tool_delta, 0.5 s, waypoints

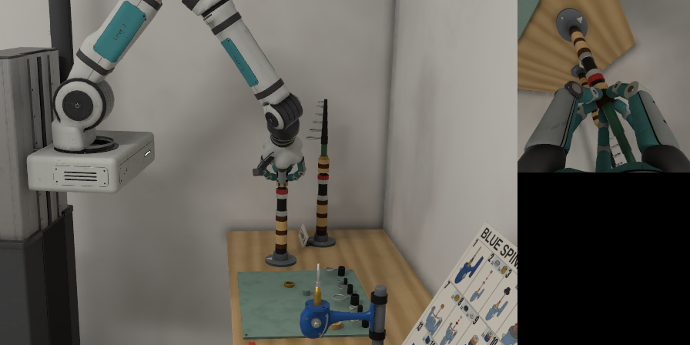R 64 444 1724, 2 76 65, 4 -65 76, 26, tips 0 -17 144, 19 -6 146, 14 18 146, -13 18 146, -20 -6 146. Camera 681, 0 25 97, 100 -1 0

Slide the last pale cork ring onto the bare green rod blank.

R500497504501500500523t500485503i511496501m505508501r494508501l489497501
